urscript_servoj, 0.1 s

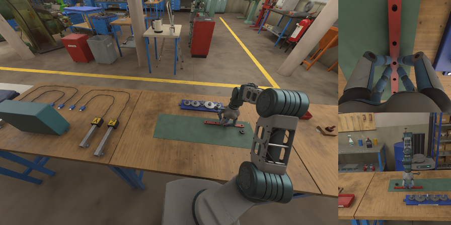R joints 59 -54 33 95 0 52 42, 564 -185 23, 0 0 -100, 67 -74 0, 26, tips 0 -23 155, 22 0 155, 0 22 156, -23 0 156. Torso joints 587. Base. Camera 20 169 695, 67 5 -74, 7 -100 0
servoj([1.0342, -0.9351, 0.5846, 1.6590, 0.0034, 0.8996, 0.7372])
rq_move(214)
set_thumb([0.000, -0.023, 0.155])
set_index([0.022, 0.000, 0.155])
set_middle([0.000, 0.022, 0.156])
set_ring([-0.023, 0.000, 0.156])
set_torso([0.587])
set_base([0.000, 0.000, 0.0000])

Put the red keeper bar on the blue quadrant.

servoj([1.0164, -0.9187, 0.5318, 1.6343, 0.0025, 0.9750, 0.7396])
rq_move(238)
set_thumb([0.000, -0.012, 0.150])
set_index([0.003, 0.000, 0.145])
set_middle([0.000, 0.001, 0.145])
set_ring([-0.002, 0.000, 0.146])
